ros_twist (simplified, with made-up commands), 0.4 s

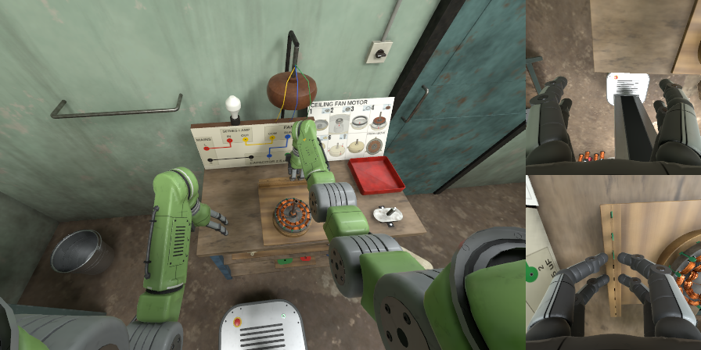R 643 -211 83, -1 1 -100, -100 3 1, 13, tips 19 -15 147, 18 14 146, -18 15 147, -18 -14 147. L 381 159 187, 0 0 -100, 0 -100 0, 126, tips 18 74 147, 18 -74 147, -18 -74 147, -18 74 147. Base. Camera 108 -8 825, 59 -6 -80, -11 -99 0

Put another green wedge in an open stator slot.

right_twist: {linear: {x: -0.001, y: -0.001, z: -0.015}, angular: {x: -0.03, y: 0.00, z: 0.03}}
right_gripper: {position: 0.013}
right_thumb: {thumb_x: 0.000, thumb_y: 0.000, thumb_z: 0.000}
right_index: {index_x: 0.000, index_y: 0.000, index_z: 0.000}
right_middle: {middle_x: 0.000, middle_y: 0.000, middle_z: 0.000}
right_ring: {ring_x: 0.000, ring_y: 0.000, ring_z: 0.000}
left_twist: {linear: {x: -0.001, y: 0.000, z: 0.000}, angular: {x: 0.00, y: 0.00, z: 0.00}}
left_gripper: {position: 0.126}
left_thumb: {thumb_x: 0.000, thumb_y: 0.000, thumb_z: 0.000}
left_index: {index_x: 0.000, index_y: 0.000, index_z: 0.000}
left_middle: {middle_x: 0.000, middle_y: 0.000, middle_z: 0.000}
left_ring: {ring_x: 0.000, ring_y: 0.000, ring_z: 0.000}
cmd_vel: {linear: {x: 0.000, y: 0.000}, angular: {z: 0.000}}
